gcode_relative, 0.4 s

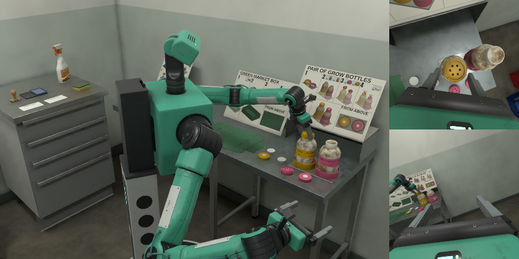R 273 -616 265, 94 32 -7, 31 -94 -12, 110. L 660 -5 179, 39 -1 -92, -1 -100 0, 69. Base. Camera -286 -1327 968, 27 86 -44, 95 -31 -2

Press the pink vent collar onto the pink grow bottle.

T2 G91 G1 X-60.4 Y-10.7 Z-39.3 A0.0 B1.1 C-10.8 S74.5
